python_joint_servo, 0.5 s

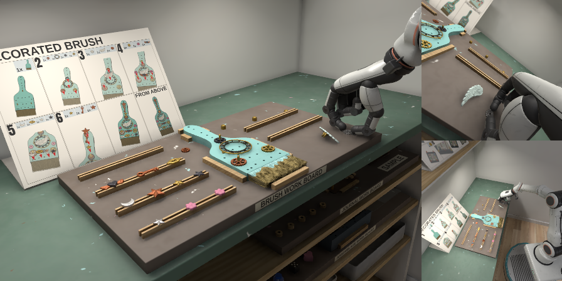R joints 80 28 93 32 54 -101, 299 -599 821, 3 -1 -100, 92 -39 3, 4, tips 24 48 155, 26 84 156, 9 64 89, -14 60 79, -31 59 72. Torso joints 369. Base. Camera 183 320 1205, 44 -80 -41, -89 -46 -4
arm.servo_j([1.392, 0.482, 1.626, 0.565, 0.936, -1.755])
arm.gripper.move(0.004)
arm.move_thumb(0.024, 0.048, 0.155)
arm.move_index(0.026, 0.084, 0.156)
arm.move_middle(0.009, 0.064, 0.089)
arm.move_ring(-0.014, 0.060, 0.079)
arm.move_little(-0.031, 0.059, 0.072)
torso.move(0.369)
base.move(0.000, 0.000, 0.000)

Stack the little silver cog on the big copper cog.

arm.servo_j([1.328, 0.348, 1.738, 0.553, 0.906, -1.671])
arm.gripper.move(0.000)
arm.move_thumb(0.025, 0.054, 0.152)
arm.move_index(0.027, 0.079, 0.154)
arm.move_ring(-0.014, 0.061, 0.079)
arm.move_little(-0.030, 0.059, 0.072)
